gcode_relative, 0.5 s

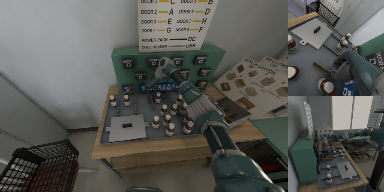R 654 -37 117, 1 -14 -99, -14 98 -14, 12, tips 15 33 124, 24 60 125, 6 60 125, -10 41 66, -22 39 60. Base. Camera 138 1 580, 72 3 -69, 4 -100 0

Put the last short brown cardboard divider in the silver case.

G91 G1 X0.4 Y0.1 Z-13.6 A0.0 B0.0 C0.0 S12.6
